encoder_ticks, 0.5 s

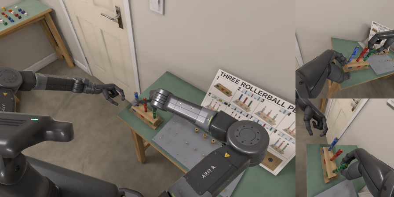R joints 109 41 -111 110 65 -50 59, 517 -103 121, 0 4 -100, 92 39 2, 9, tips 15 33 124, 24 58 125, 6 57 124, -10 43 56, -22 42 51. L joints 108 35 -143 82 36 35 121, 534 91 82, -34 -75 -57, -91 42 -1, 29, tips 15 -25 125, 24 -69 126, 6 -69 126, -10 -40 66, -21 -39 59. Torso joints 243. Base. Camera 17 -259 868, 57 21 -79, 29 -96 -5
3290,2516,785,3297,2785,1484,2717,9,15,33,124,24,58,125,6,57,124,-10,43,56,-22,42,51,3280,2442,417,2984,2457,2442,3421,29,15,-25,125,24,-69,126,6,-69,126,-10,-40,66,-21,-39,59,243,0,0,2048

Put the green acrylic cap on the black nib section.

3300,2519,791,3300,2806,1472,2706,0,18,53,117,22,47,121,6,49,121,-10,43,56,-21,41,52,3282,2443,417,2987,2457,2441,3421,30,15,-25,125,23,-69,126,6,-69,126,-10,-41,66,-21,-40,59,243,0,0,2048
